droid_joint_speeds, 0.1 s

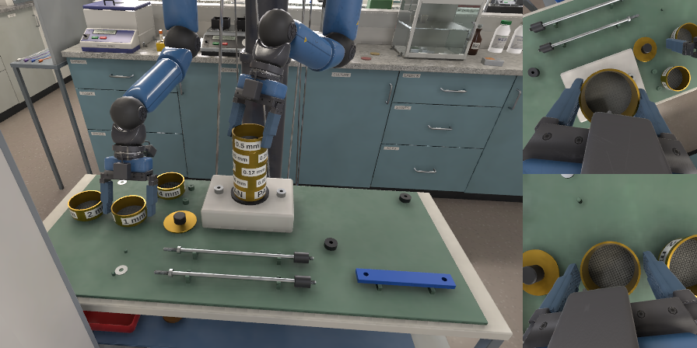R joints 7 -4 85 5 -56 -12, 491 -247 35, 42 2 -91, 6 -100 0, 94. L joints -29 -7 121 -1 -89 3, 424 28 215, 38 -19 -91, -44 -90 0, 76. Torso joints 845. Base. Camera 1058 124 547, -83 -9 -56, -12 99 2

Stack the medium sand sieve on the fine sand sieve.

[0.00, 0.02, -0.03, 0.00, 0.00, -0.01, 0.41, 0.01, 0.01, -0.01, 0.00, 0.00, 0.00, 0.01, 0.000, 0.000, 0.000, 0.00]
